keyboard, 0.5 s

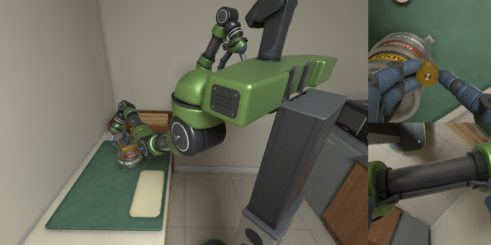R 233 184 843, 0 100 0, -66 0 75, 126, tips 0 -75 146, 12 74 147, -12 74 147. L -373 653 903, 0 100 0, -75 0 -67, 20, tips 0 18 146, 12 -19 147, -12 -18 147. Base. Camera 1697, 2 48 88, 100 -3 0

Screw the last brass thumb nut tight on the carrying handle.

L> f1 w2 e46 x17 thumb 0 -4 -1 index 0 4 -1 middle 0 3 0
